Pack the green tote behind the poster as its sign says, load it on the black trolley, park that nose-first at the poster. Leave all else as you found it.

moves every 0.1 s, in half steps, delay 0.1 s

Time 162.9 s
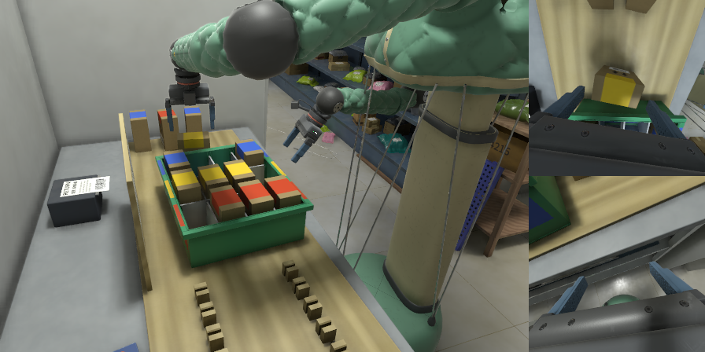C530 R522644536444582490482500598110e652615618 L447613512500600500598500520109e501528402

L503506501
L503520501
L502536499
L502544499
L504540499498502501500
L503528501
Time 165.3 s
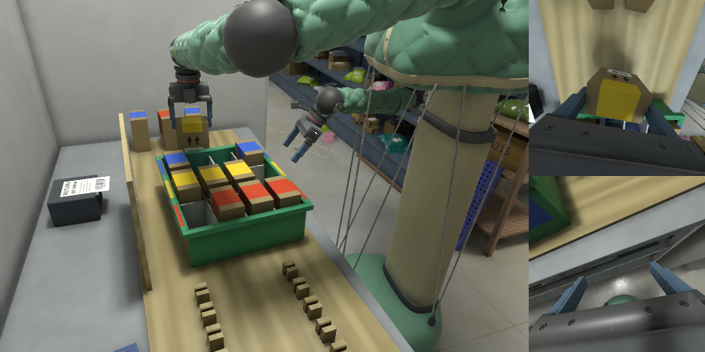C530 R522644536444582490482500598110e652615618 L447608512500600499598500519094e501527402

L522398483500506500500e506448472
L534420472500514500500e513456465
L540444466500526500500
L542462465500536500500
L545480463500540500500
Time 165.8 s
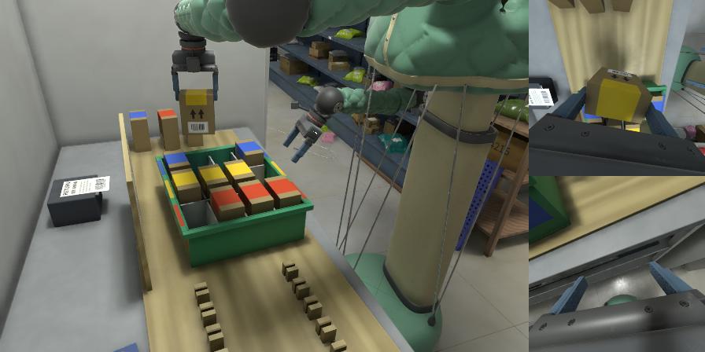C530 R522644536444582490482500598110e652616618 L454588506499600500600501506094e503514393

L548488461499540498500
L552492456499540498500
L555494453500540500500
L555496453500540500500
L555494453500540500500e538486453
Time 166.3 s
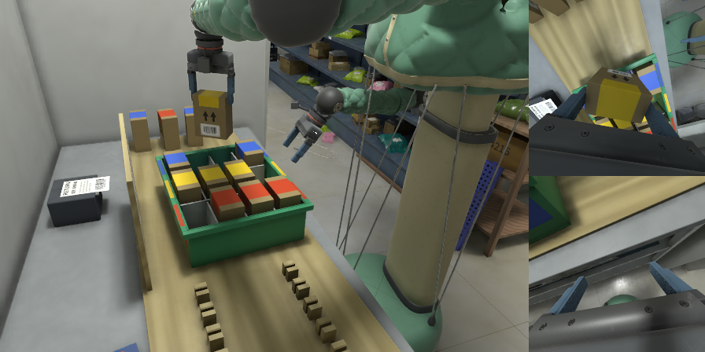C530 R522644535444582490482500598110e652616618 L467586495499600500595501470094e511511381

L555494453499540498500
L555496453499540498500
L557498455500540500500
L555496456500538500500
L557496455500538500500
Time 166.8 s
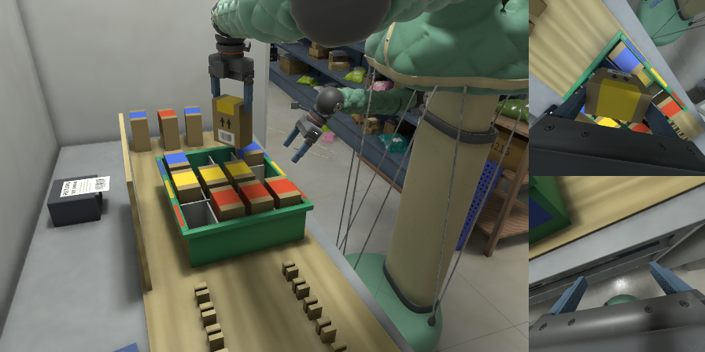C530 R522644535444582490482500598110e652616618 L481586482499600500579500438094e523508368

L557496455499540498500
L558496454499540498500e552486456
L555496456500540500500e553488460
L552498458500538500500e553488460
L548502461500536500500
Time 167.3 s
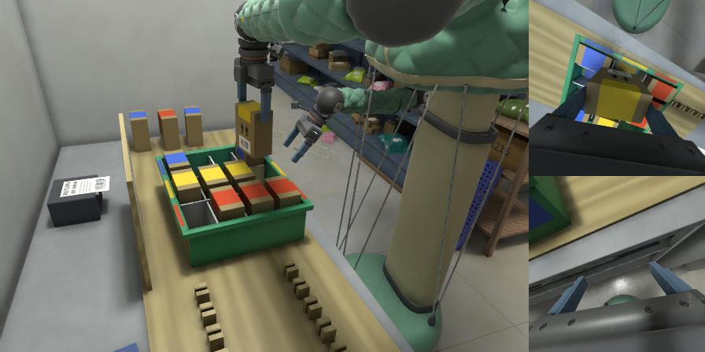C530 R522644535444582490482500598110e652616618 L497586469500600500549500413094e540505354

L534510475500524500500
L520520487499512498500
L508514497
hold
hold
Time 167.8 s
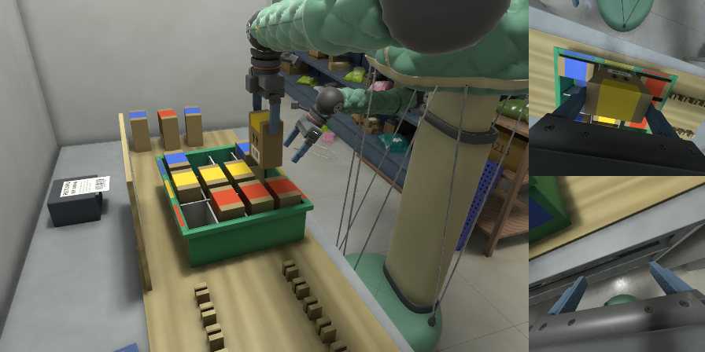C530 R522644535444582490482500598110e652616618 L501590465500600500539500408094e544506351

hold
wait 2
L502496503
hold
hold
L502496503
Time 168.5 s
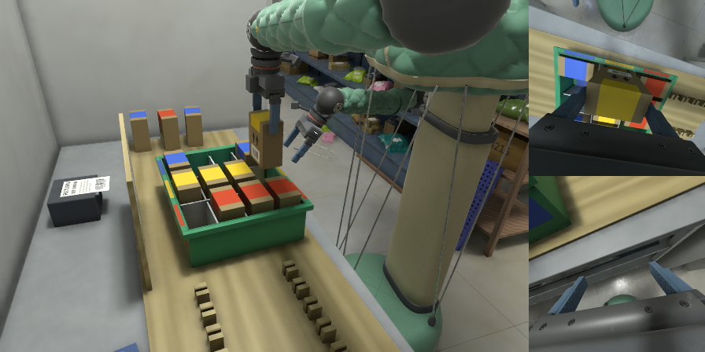C530 R522644535444582490482500598110e652616618 L501590465500600500539500408094e544506351

hold
hold
L502512503
L501532504
L499558503
L501578502
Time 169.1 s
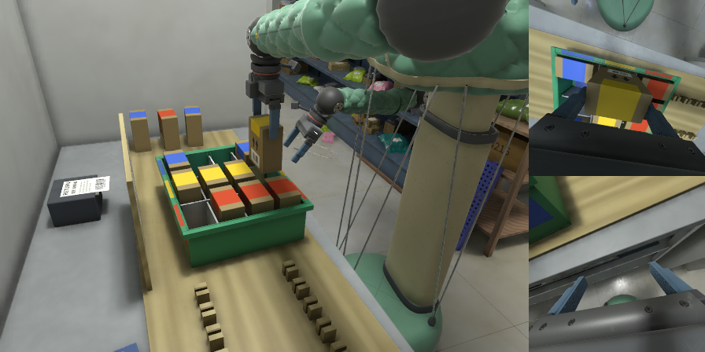C530 R522644535444582490482500598110e652616618 L501594465500600500539500408094e544508352

L501590502e494544509
L504586502e492542513
L504578502e493538512
L502566503e493536512
L501546502e496524508
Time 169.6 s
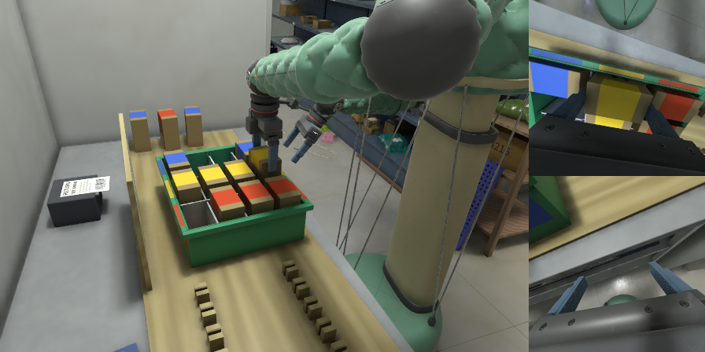C530 R522644535444582490482500598110e652616618 L501617465500600500539500408094e542519354

L502530503
L501510502
hold
hold
hold
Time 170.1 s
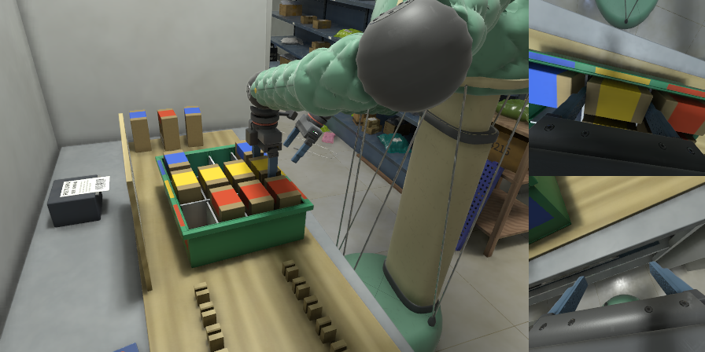C530 R522644535444582490482500598110e652616618 L501623465500600500539500408094e542523356

L501498502498500501510
L501498502498500501507
hold
hold
L502494503
L502480503
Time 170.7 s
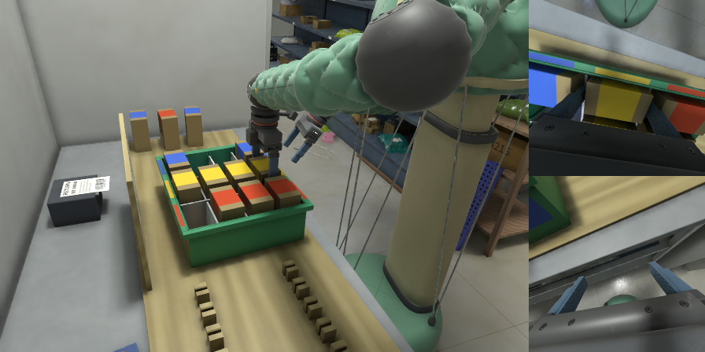C530 R522644535444582490482500598110e652616618 L501623465500600499539500408101e542523356

L502460503
L497430507
L492410517500498500500
L477426544500486500500
L459460573500470500471e432498550
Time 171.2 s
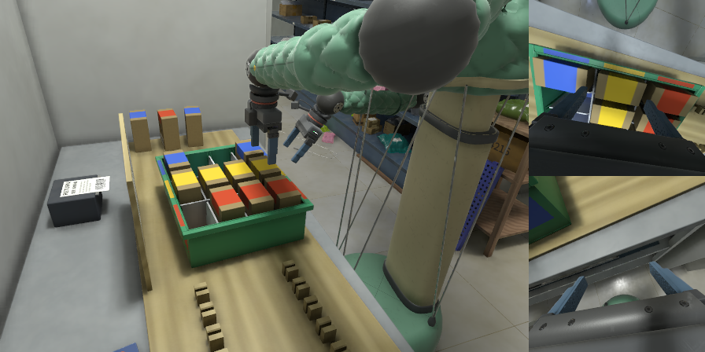C530 R522644535444582490482500598110e652616618 L500608467499600499540500408101e541517355

L445486594500462500500e413516572
L439496600500460500500e413522579
L441500599500460500500e420530585
L442498601500460500500e423528587
L442500601501460502500e428528591
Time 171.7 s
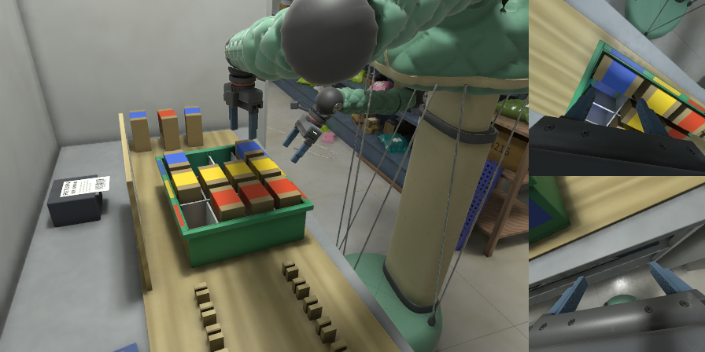C530 R522644535444582490482500598110e652616618 L485606491500600499568499427072e521521372

L441498599501460502500e434526592
L442500601501460502500e440528593
L442500601501462502500e443526595
L441500599500460500500
L439498600500460500500
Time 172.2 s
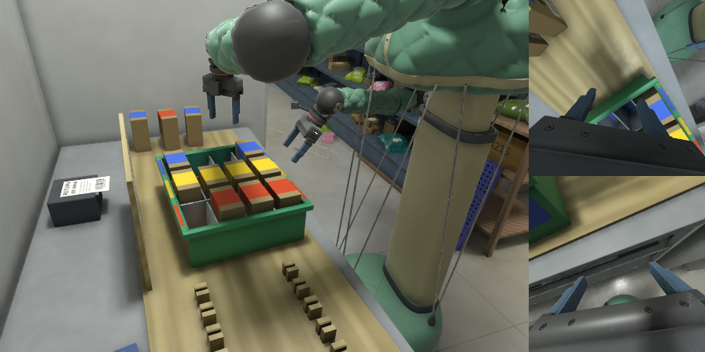C530 R522644535444582490482500598110e652616618 L469606516500600500590500456072e504527395

L441498599499460503500
L443500598499462503500
L443500598501462502500e465516603
L442500596501460502500
L440498598501460502500
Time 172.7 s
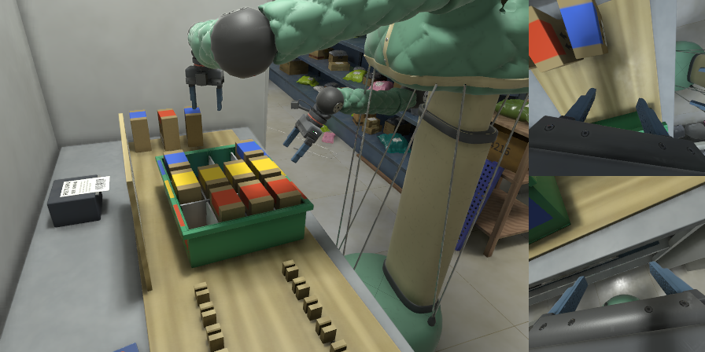C530 R522644536444582490482500598110e652616618 L453607542500600499599500490072e493533422

L442500596501462502500
L444504590501462502500
L453510577499464503500e489514596
L470522549499478503500e497514567
L487528521e502516535
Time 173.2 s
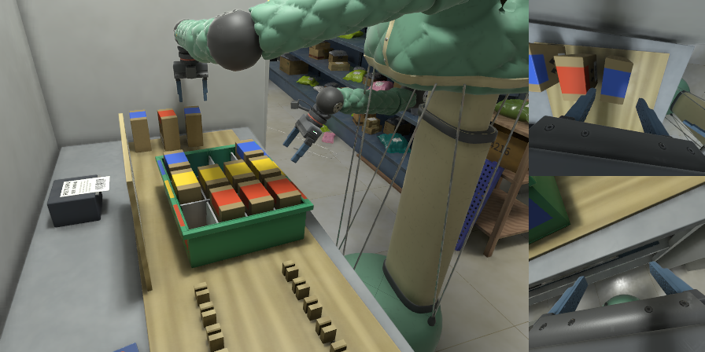C530 R522644536444582490482500598110e652616618 L438609565500600499597500524072e488537449

L497522502e503514515
hold
hold
hold
hold
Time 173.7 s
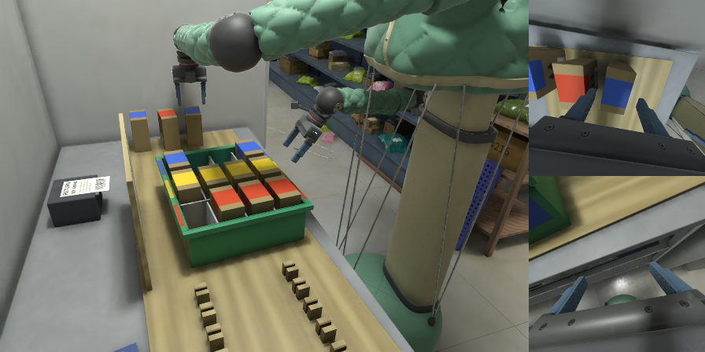C530 R522644536444582490482500598110e652616618 L437613567500600499597501524072e488538453

hold
L502496496
L503496493
hold
hold
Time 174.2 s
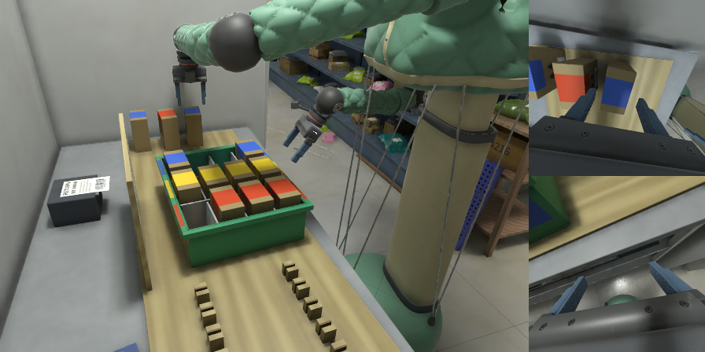C530 R522644536444582490482500598110e652616618 L437613566500600499597501524072e488538453

hold
L503508498
L502520496502498499500
L502536496
L502544496
